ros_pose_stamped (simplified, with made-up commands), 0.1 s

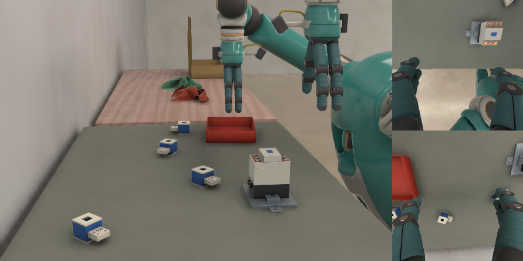R 439 11 1008, 0 0 -100, 0 100 0, 126, tips 0 -75 146, 12 74 147, -12 74 147. L 321 364 1090, 0 0 -100, 0 -100 0, 126, tips 0 75 145, 12 -74 147, -12 -74 147. Base. Camera 539 1165 1237, -1 -97 -26, -100 1 -1
right_pose: {position: {x: 0.4391, y: 0.0111, z: 1.0079}, orientation: {x: 0.000, y: 1.000, z: 0.000, w: 0.000}}
right_gripper: {position: 0.1261}
right_thumb: {thumb_x: 0.0000, thumb_y: -0.0749, thumb_z: 0.1456}
right_index: {index_x: 0.0115, index_y: 0.0736, index_z: 0.1467}
right_middle: {middle_x: -0.0115, middle_y: 0.0736, middle_z: 0.1467}
left_pose: {position: {x: 0.3209, y: 0.3639, z: 1.0898}, orientation: {x: 1.000, y: 0.000, z: 0.000, w: 0.001}}
left_gripper: {position: 0.1261}
left_thumb: {thumb_x: 0.0000, thumb_y: 0.0751, thumb_z: 0.1454}
left_index: {index_x: 0.0115, index_y: -0.0740, index_z: 0.1466}
left_middle: {middle_x: -0.0115, middle_y: -0.0740, middle_z: 0.1466}
base: {forward: 0.0000, left: 0.0000, turn_left: 0.000}

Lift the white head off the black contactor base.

right_pose: {position: {x: 0.4392, y: 0.0103, z: 1.0079}, orientation: {x: 0.000, y: 1.000, z: 0.001, w: 0.000}}
left_pose: {position: {x: 0.3211, y: 0.3629, z: 1.0901}, orientation: {x: 1.000, y: 0.000, z: 0.000, w: 0.000}}
base: {forward: 0.0009, left: 0.0106, turn_left: 0.003}
